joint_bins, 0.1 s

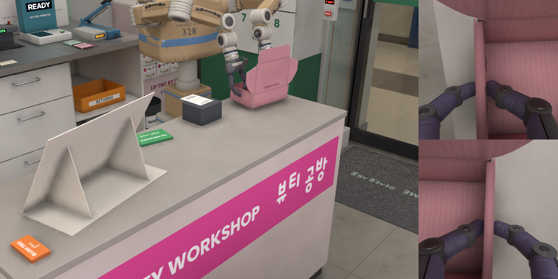R joints 108 3 -114 88 -65 -8 -94, 501 -98 58, 42 -1 -91, -2 -100 0, 5, tips 0 -11 145, 0 10 145. L joints 105 8 -112 89 -65 -10 -100, 505 105 58, 42 -2 -91, -2 -100 1, 5, tips 0 4 145, 0 -18 144. Torso joints 483. Base. Camera 1978 -1523 775, -70 59 -41, 64 77 0

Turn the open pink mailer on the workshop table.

128 128 128 128 128 128 128 0 128 128 128 128 128 128 128 128 128 128 128 128 128 0 128 128 128 128 128 128 128 129 112 135
